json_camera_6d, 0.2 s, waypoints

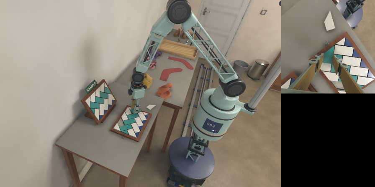R -50 123 1441, -10 76 65, 39 63 -67, 41. Base. Camera 1084, 10 -76 -65
{"arm": {"position": [-0.050, 0.123, 1.441], "rotation": [0.915, -0.186, 0.358, 0.391, 0.629, -0.672], "gripper": 0.041}, "base": [0.000, 0.000, 0.000]}

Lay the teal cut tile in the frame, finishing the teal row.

{"arm": {"position": [-0.051, 0.128, 1.445], "rotation": [0.918, -0.180, 0.352, 0.383, 0.630, -0.676], "gripper": 0.036}, "base": [0.000, 0.000, 0.000]}
